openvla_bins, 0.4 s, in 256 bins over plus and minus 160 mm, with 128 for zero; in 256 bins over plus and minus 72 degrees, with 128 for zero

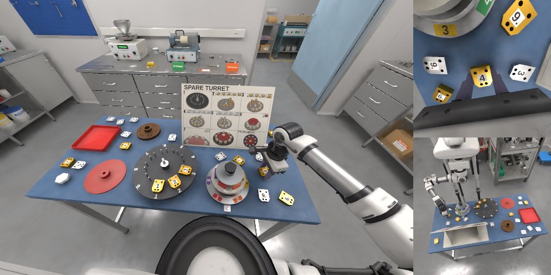R 249 145 592, -1 69 72, -14 -71 69, 38. Base. Head 8 46. Camera 551, 0 -69 -72

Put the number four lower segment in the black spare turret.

99 89 94 128 126 126 65 128 128 128 128 128
